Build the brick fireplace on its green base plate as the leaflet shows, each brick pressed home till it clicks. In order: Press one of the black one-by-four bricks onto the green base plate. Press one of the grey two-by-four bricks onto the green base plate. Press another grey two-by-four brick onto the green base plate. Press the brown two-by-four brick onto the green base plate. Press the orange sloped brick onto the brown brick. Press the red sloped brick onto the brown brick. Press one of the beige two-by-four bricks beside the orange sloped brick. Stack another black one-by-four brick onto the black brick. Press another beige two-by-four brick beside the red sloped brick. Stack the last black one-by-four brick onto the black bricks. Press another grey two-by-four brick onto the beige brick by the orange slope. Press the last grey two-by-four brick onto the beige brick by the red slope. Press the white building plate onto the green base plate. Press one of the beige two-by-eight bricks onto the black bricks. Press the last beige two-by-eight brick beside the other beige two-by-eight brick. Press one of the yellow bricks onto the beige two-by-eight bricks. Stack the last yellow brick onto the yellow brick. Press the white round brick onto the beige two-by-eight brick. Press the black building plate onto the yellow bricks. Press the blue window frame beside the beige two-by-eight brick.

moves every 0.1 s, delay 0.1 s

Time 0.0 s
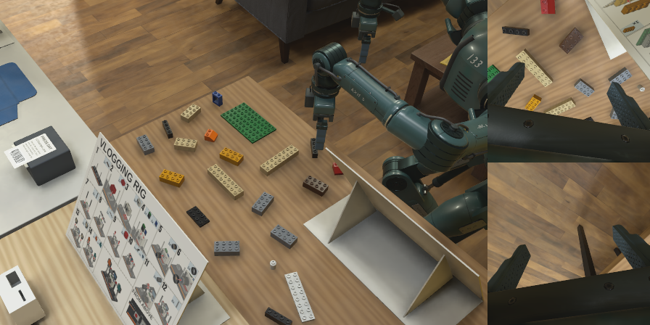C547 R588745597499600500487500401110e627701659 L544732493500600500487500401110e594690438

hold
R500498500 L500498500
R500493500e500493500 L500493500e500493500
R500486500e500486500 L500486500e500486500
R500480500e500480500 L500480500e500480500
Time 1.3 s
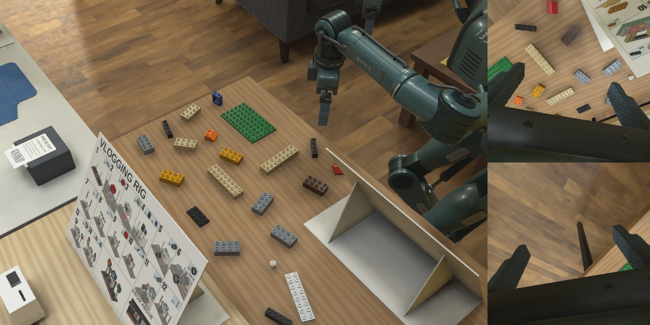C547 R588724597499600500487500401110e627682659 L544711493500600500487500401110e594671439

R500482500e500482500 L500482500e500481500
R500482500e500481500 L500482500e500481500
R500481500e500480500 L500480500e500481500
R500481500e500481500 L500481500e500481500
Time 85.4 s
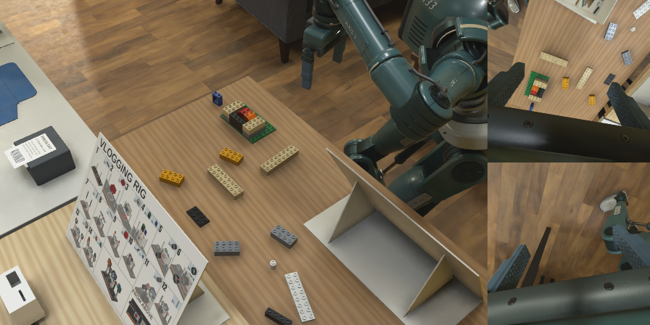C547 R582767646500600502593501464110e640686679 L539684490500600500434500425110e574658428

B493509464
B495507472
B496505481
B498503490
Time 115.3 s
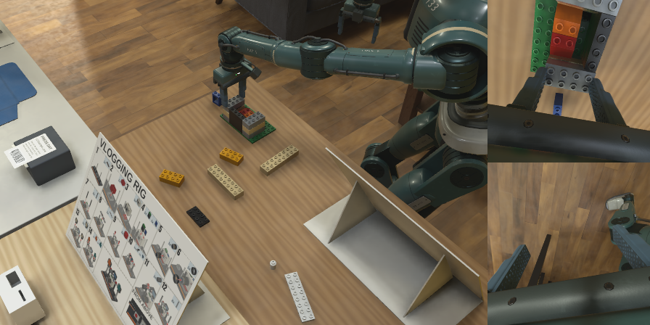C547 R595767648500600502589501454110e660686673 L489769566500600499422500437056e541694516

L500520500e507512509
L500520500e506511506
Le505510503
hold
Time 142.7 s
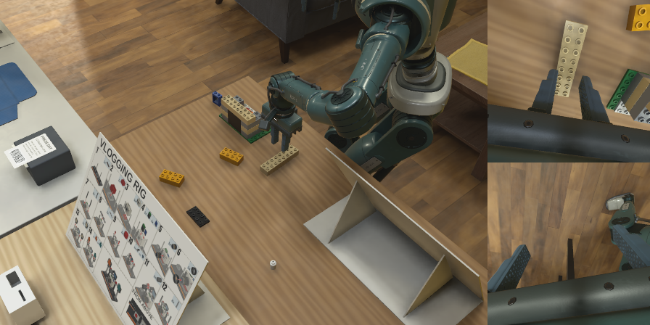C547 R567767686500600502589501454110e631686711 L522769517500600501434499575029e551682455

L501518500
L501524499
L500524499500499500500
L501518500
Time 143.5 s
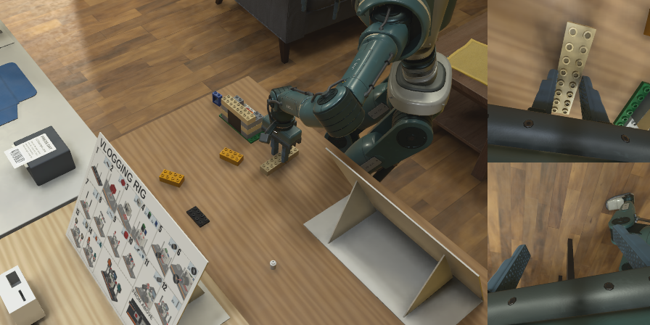C547 R567767686500600502589501454110e631686711 L522781517500600501433500575029e545685458

L500500500499500500485
hold
L500501501500500500500
hold
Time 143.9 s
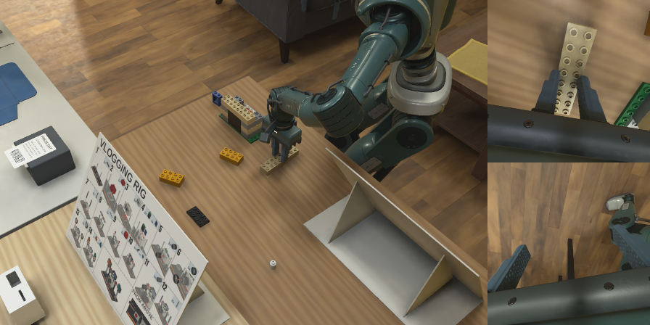C547 R567767686500600502589501454110e631686711 L522781517500600500434500575025e545685458

hold
hold
L499487500
L498471502500499500500
L496456508500492500500
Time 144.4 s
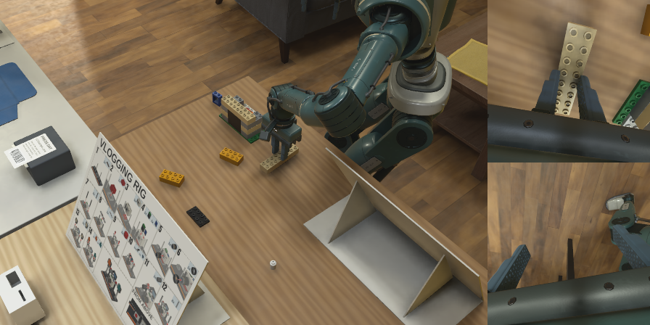C547 R566767686500600502589501454110e631686711 L522777517500600500433500575024e546684457

L493450515500483500500
L487456524500472500500
L482467531500462499500
L480480535500457499500
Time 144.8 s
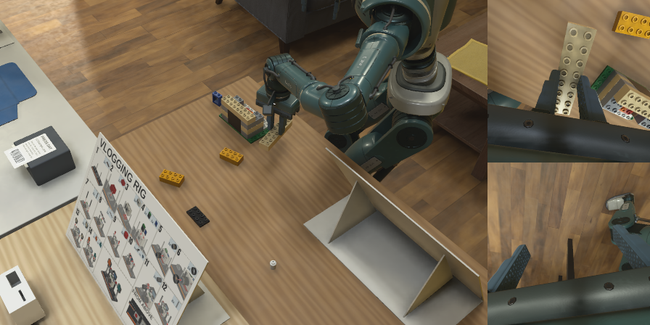C547 R567767686500600502589501454110e631686711 L518758525500600500414500551024e547682457

L480490535500456500500e462496526
L481496535500455501500e464496528
L480497535500455501500
L478499540500456500500
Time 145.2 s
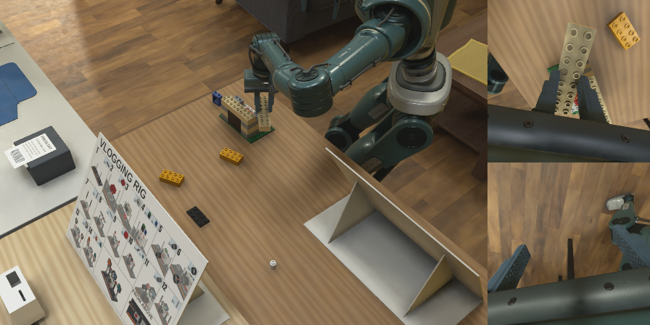C547 R567767686500600502589501454110e631686711 L510754539500600500401500488024e531680468

L476500544501459500500
L478506539501469500500
L483511530501481501500
L491510517500492501500
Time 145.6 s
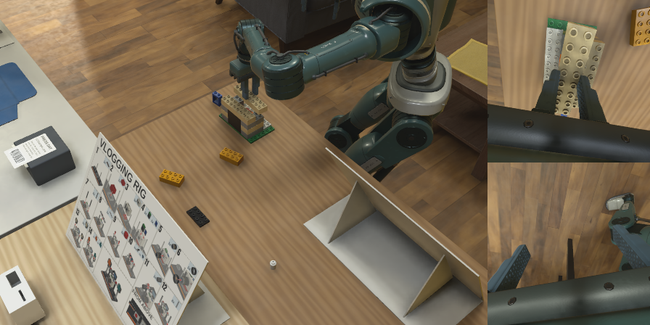C547 R567767686500600502589501454110e631686711 L501755556501600500419500441024e518682483

L496505506
L499502500500500500500
hold
hold
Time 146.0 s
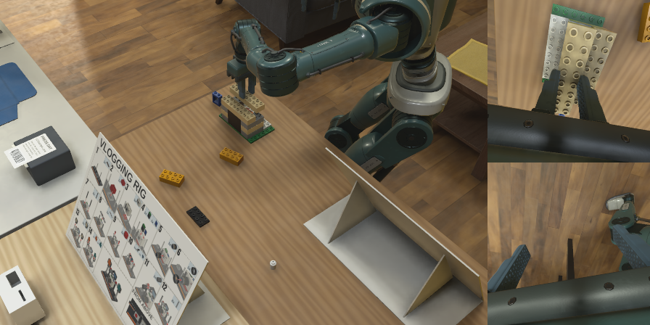C547 R567767686500600502589501454110e631686711 L499757559500600500422500438024e515684488

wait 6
L500505499e500500500
L500510499500500499500e499501502
L499511500
L499510499
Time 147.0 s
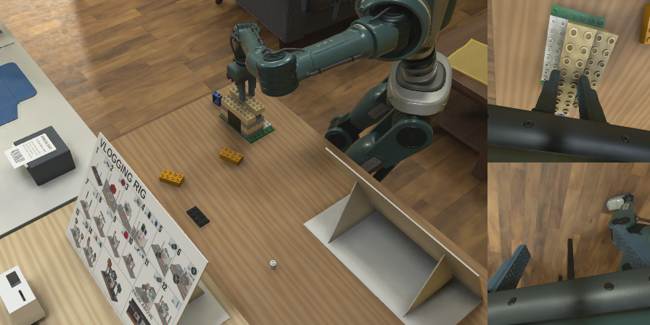C547 R567767686500600502589501454110e631686711 L499760559501600500422501438024e515684488

L499508500
L500507500
L500504500
L500502500500500500510
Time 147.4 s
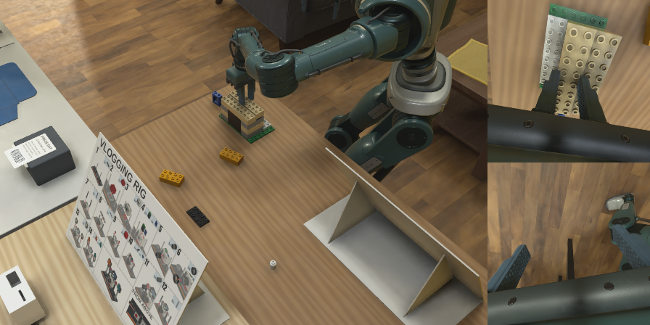C547 R567767686500600502589501454110e631686711 L499763559501600500422501438024e515685489

L500501500500500500505
hold
hold
L500499500
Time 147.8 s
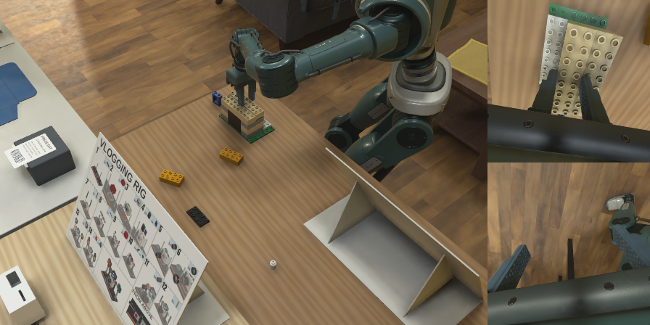C547 R567767686500600502589501454110e631686711 L499764559501600500422501438029e515686489

L500496500
L500494500
L500495500
L500497500500500500483
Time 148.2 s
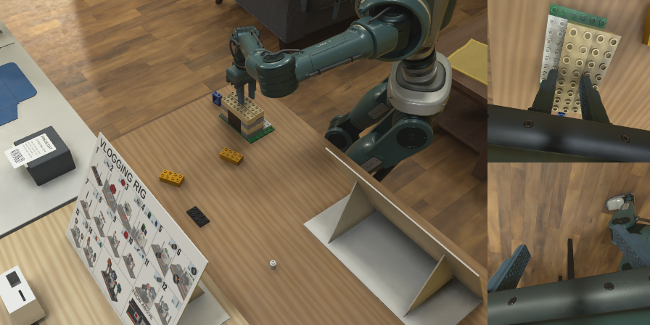C547 R567767686500600502589501454110e631686711 L499762559501600500422501438029e515685489

L500499500
L500501500
L500503500
L500504500
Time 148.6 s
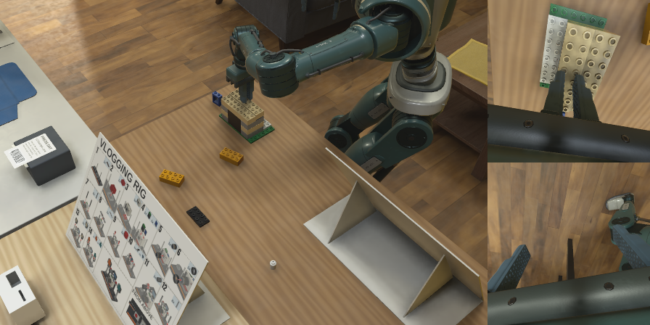C547 R567767686500600502589501454110e631686711 L499762559501600500422501438012e515685489

L500504500
L500505500
L500508500
L500513500
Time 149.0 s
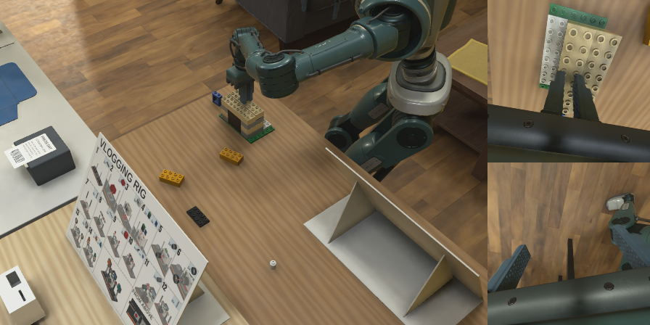C547 R567767686500600502589501454110e631686711 L499763559501600500422500438012e515685489

L500517499
L500518499
L500519499
hold
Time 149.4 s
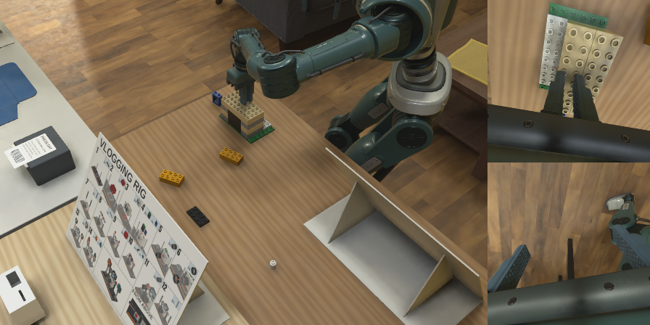C547 R567767686500600502589501454110e631686711 L499764559500600500422500438012e515686489

hold
L500508499
L499498498
L495488494500499499500
L489479488500498500500e505486489
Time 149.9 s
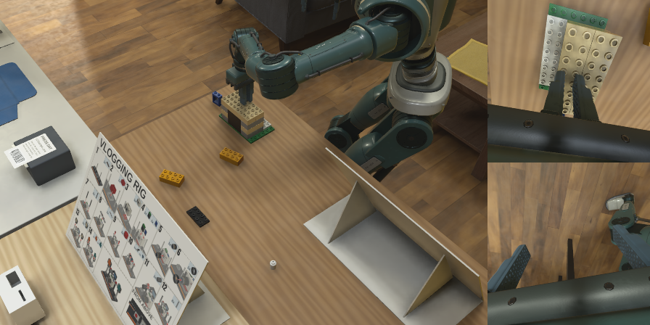C547 R566767686500600501589500454110e631686711 L498763558501600500422501438012e515686489

L477483474500495501500
L466493462500493500518
L460501454500490500500
L459505453500489500500
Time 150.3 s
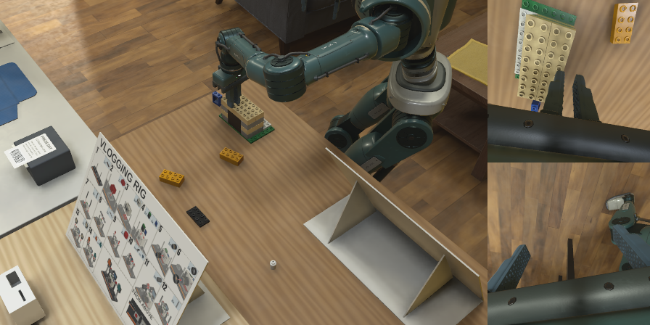C547 R567767686500600502589501454110e631686711 L487758546501600500427501431018e519682482

L458506453500487500500
L458507454500485501500e504500495
L459507453500485501500
L459506453500486501500
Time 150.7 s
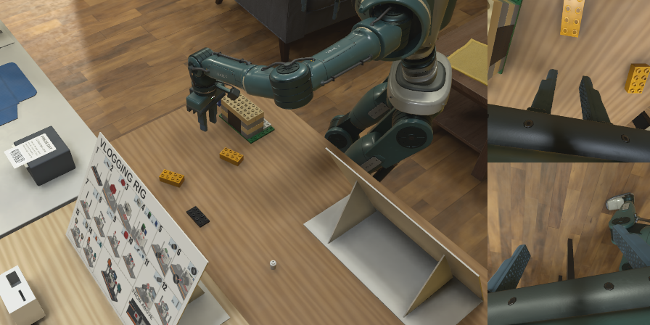C547 R566767686500600502589501454110e631686711 L469760526501600501443501418030e522683478

L458507453499488501500
L459509455499490501500
L464513460500492500500
L471517467500494500500
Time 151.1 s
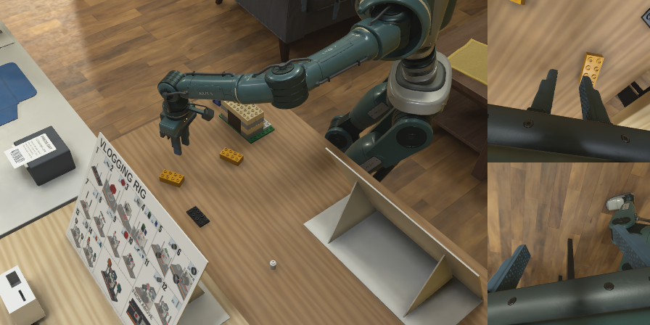C547 R567767686500600502589501454110e631686711 L452763507500600501457501410030e520686481

L483515481
L493510493
L498504500
hold
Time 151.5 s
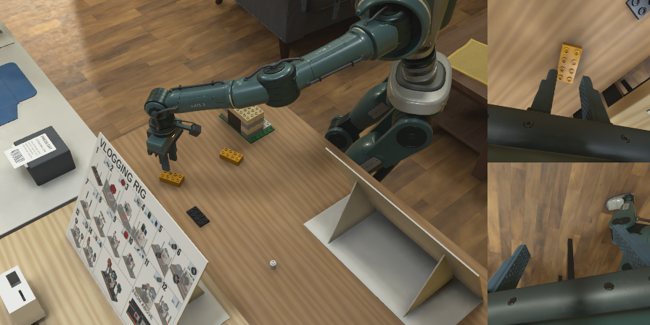C547 R567767686500600502589501454110e631686711 L445769500500600501461501408030e516691488

hold
hold
L500510501
L500520501
L500526501
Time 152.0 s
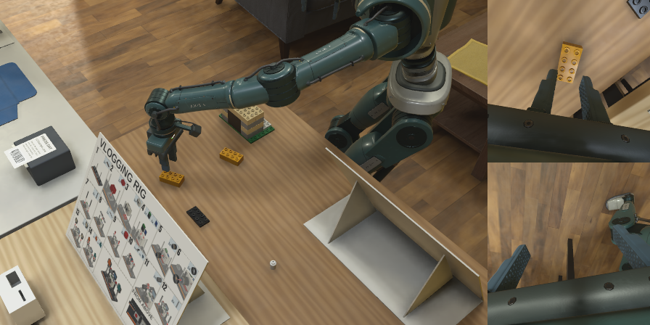C547 R567767686500600502589501454110e631686711 L445770500500600501461501408030e516692489

L500526501
L500519501
L500510500
L499503500500501501500
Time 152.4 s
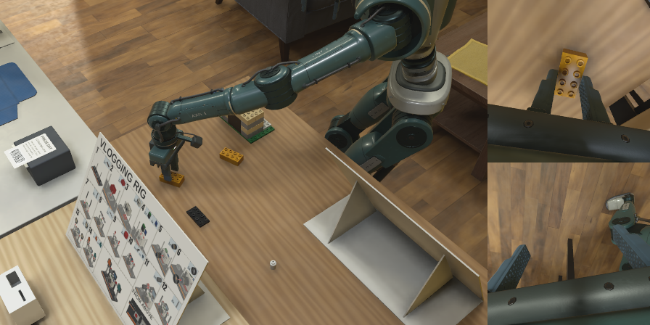C547 R567767686500600502589501454110e631686711 L445780500500600501461501408030e515698494

hold
hold
L500501499500500500484
hold
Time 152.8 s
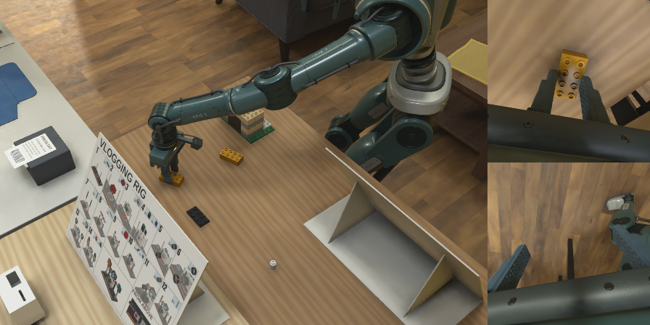C547 R567767686500600502589501454110e631686711 L445781500500600501460500408030e515698494

hold
hold
hold
hold
L505491506e501487489
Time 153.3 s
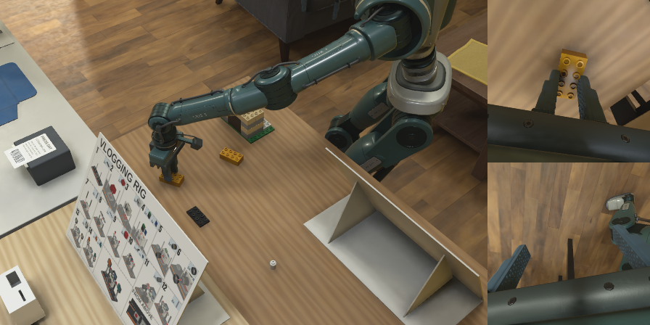C547 R567767686500600502589501454110e631686711 L445781500499600501460500408024e515698494

L512481514500502500500e504479478
L522476525500504500500
L530476534500507499500
L534477540500510499500
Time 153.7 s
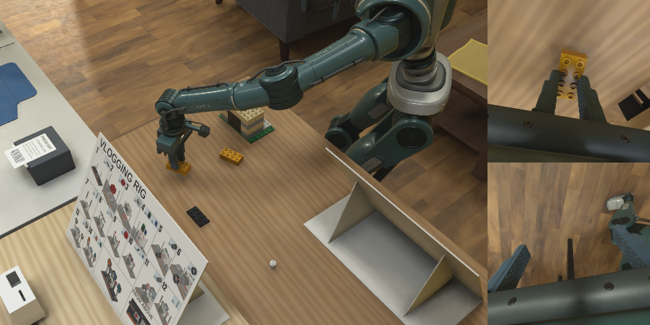C547 R567767686500600502589501454110e631686711 L452773508499600500456500410024e518691486

L536478543500512499500
L537479544500514500500
L538479545501515500500e503487494
L537478545501515499500
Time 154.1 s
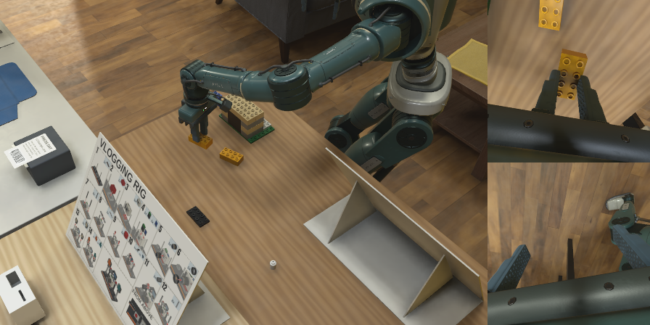C547 R567767686500600502589501454110e631686711 L467764525499600500440499420024e522686479

L537479544500515499500
L537480544500513499500
L537482543500511499500
L532490537500507499500
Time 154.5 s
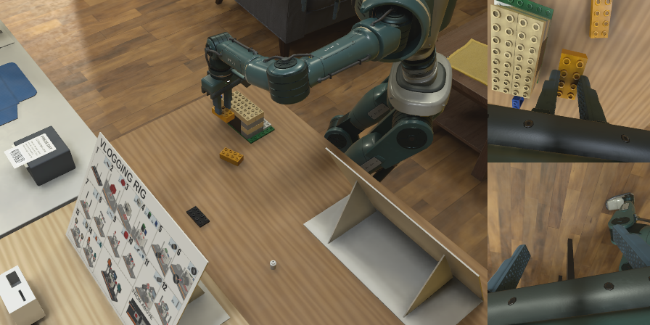C547 R567767686500600502589501454110e631686711 L484756543500600500426500433024e521682480

L524500529500505500500
L514504517
L505503507
hold
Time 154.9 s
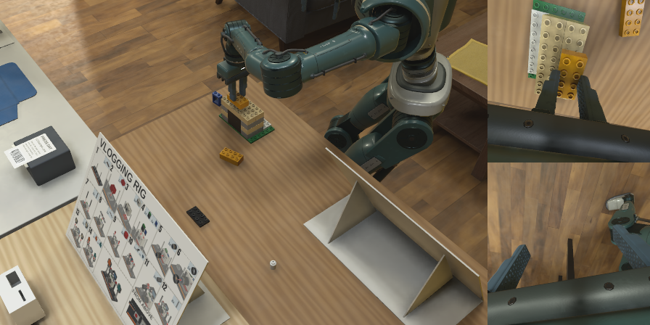C547 R567767686500600502589501454110e631686711 L492755554500600500422500438024e517682485

hold
L500501500
hold
hold
hold
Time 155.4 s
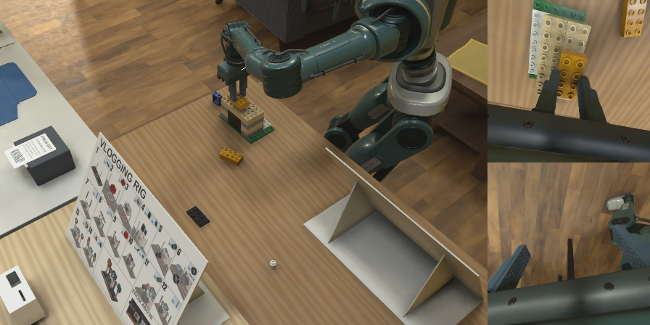C547 R567767686500600502589501454110e631686711 L492755554500600500422500438024e517682485

L500504499
L500509499
L500510500
L500508500
L500508500e499500502
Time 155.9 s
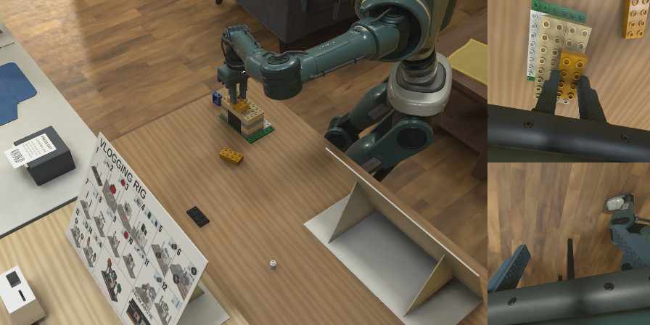C547 R567767686500600502589501454110e631686711 L492758553500600500422500438024e517683485

L500510500e499501502
L500515500e499504502
L500520499
L500519499
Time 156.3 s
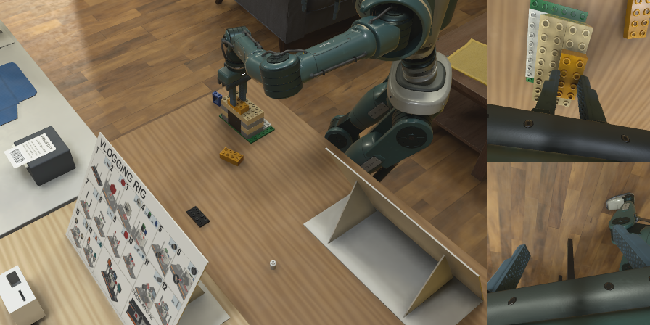C547 R567767686500600502589501454110e631686711 L492760554499600500422499438024e517683486

hold
hold
L500510499
L500502499
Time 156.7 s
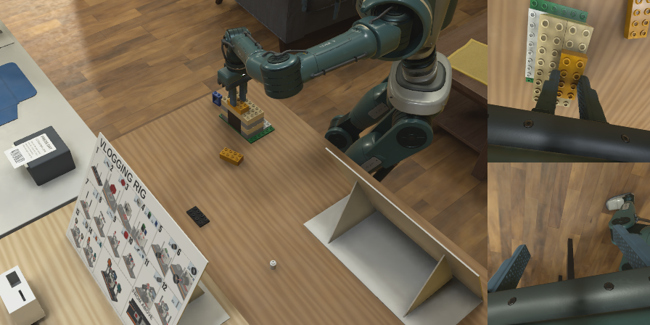C547 R567767686500600502589501454110e631686711 L492760554499600500422500438024e517684486

L500500500
L500500500500500500510
L500500500500500500505
hold
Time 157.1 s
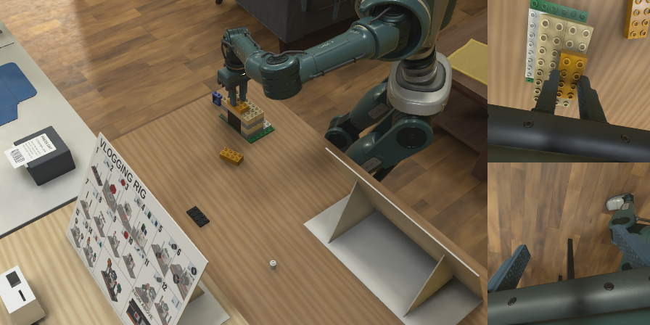C547 R567767686500600502589501454110e631686711 L492760554499600500422500438029e517684485

L500500500
hold
L500499500
L500497499
L499490495
L498484487500498500500
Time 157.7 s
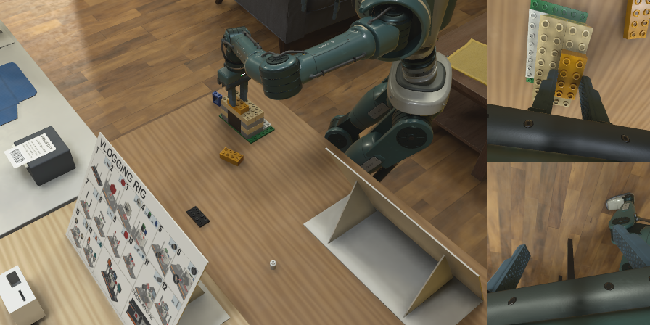C547 R567767686500600502589501454110e631686711 L492759553500600500422500438029e517683485

L496488470500493500500
L493498453500489500500
L492509444500484500500
L492518444500482499500e527501471
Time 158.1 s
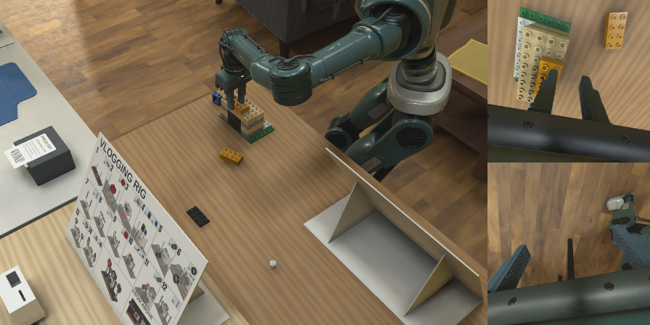C547 R567767686500600501589501454110e631686711 L491755542499600500427500431029e523682476

L494528455500485499500e518504483
L495533468500490500500e510506491
L498526483499495500500
L499513494
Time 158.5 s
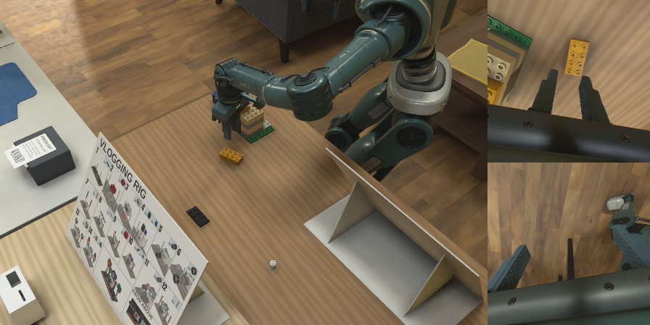C547 R567767686500600502589501454110e631686711 L488766522500600501444501417029e532683468

hold
L500501500
hold
hold
L500509500500499500500
